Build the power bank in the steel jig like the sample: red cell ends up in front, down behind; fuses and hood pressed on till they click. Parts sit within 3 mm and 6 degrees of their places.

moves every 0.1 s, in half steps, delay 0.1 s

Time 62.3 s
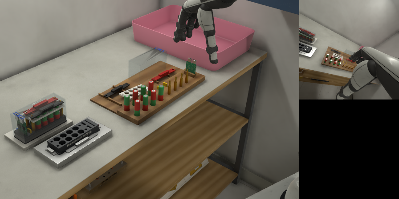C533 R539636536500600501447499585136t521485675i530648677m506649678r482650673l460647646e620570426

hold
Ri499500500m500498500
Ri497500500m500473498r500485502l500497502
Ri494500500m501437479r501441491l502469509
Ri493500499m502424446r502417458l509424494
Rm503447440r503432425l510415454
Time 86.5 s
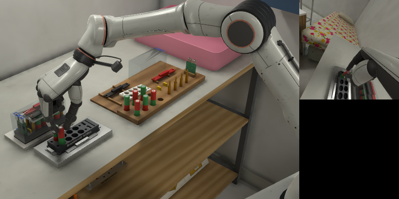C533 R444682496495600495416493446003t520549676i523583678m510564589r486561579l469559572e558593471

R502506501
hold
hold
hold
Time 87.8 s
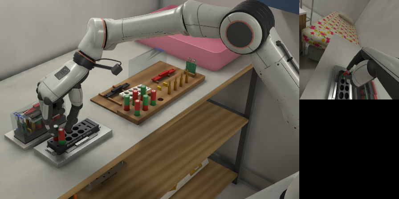C533 R444684496495600495416493446011t520544676i522589678m510563590r486560581l469558573e558593471

Rt501499500m499499511r500496506l501497505
R503492499m499500506r500498507l501499506
R503482499m499501505r500499506l501499505
R506470505m500500503r500501505l501500505
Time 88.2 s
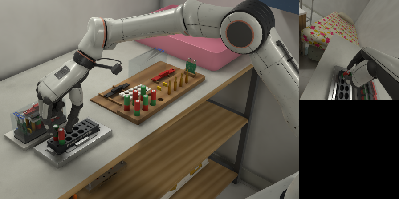C533 R444682496495600495416493446012t521543676i522590678m509562600r486557590l470556581e558593471

R520460520500504500500m500500503r500500503
R535456538500510500500m500500503r500500503l500500502
R551456556500516500500m500500503
R562466570500520500500t500496500i499504499
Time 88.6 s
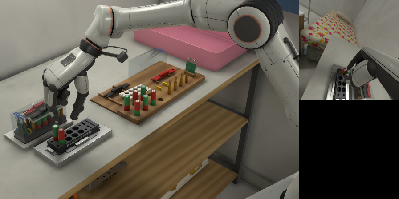C533 R451674504494600496412493452012t521543676i522590678m509562604r486557594l470555584e564588471

R568474577501522498500t500490500i499509499
R568482577501520498500t500485500i499515500
R568486577501520498500t501487500i500513500
R569490580501522498500i500508500
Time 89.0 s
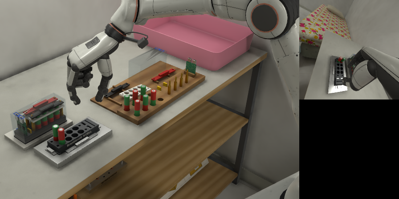C533 R465670521494600497406493467033t521529676i521604678m509562605r486557594l469555584e574584472

R568492577501522498500t500497500i500503500
R567496579503520497500t500508500i500495500
R571500581503520497500t500510500i500489500
R569502580501522498500t500511500i500489500
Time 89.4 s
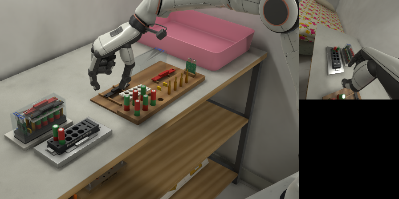C533 R480669539494600499402494482028t521533676i522602678m509562605r486557594l469555584e580582475

R569506580501522498500t500502500i500498500
R568512577502520496500i499500500
R566518576503520497500
R560524571503520499500t500504499i500495499m500500499r500500499l501500499
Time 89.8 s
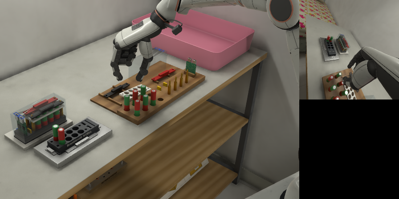C533 R495672556495600500400495499023t521535676i521598678m509562605r486557594l469555584e585582479

R549530555503516499500t500501500i500499500m500500501r499500500l501500500
R535534538501510498500i500499500m500500501r499500500
R518530519t500504499i500495499m500500499r500500498l500500499
R506520505503502499500t500502500i500498500m499500500r501500500l500500501
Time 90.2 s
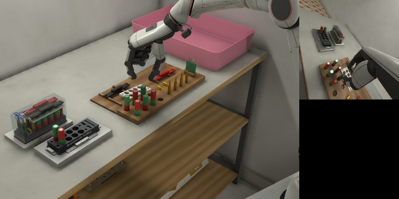C533 R502679565495600500400495507020t521538676i522595678m509562605r485557593l470555584e586584483

R503508499t500503500i500497500m500500499l501500500
Rt500498501i500502501m500500501r500500501l500500501
R501498498t500501500i500499500
Rt500499500i499500500
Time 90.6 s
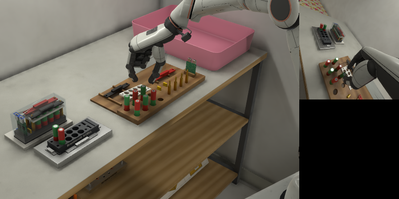C533 R502680565495600501400495507018t521539676i522594678m509562605r486557594l469555585e586584483

R501502498
R503510499l501500500
R503518499
R503522499
R503520499t500504500i500496500
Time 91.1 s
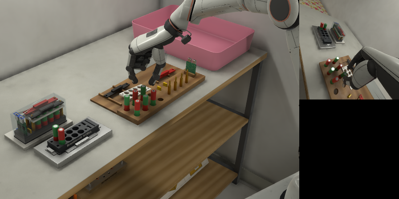C533 R503683566495600501400495507018t521539676i521594678m509562605r486557594l470555585e586584484

R503516499t500502500i500497500
R501510498t500500501i500499500
R501506498t500499500i500499500
R501502498t500505499i501494499m500500499r500500499l500500499
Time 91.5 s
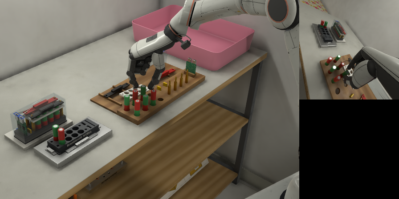C533 R503687565495600501400495507016t521540677i521592678m509562605r486557594l470555585e585585484

Rt500501500i500499500m500500501r500500501l501500500
Rt500505499i501496499m499500499r500500499l500500499
R503498499t500499500i500501500m499500501r500500501l500500501
Rt500503500i501497500
Ri500498501
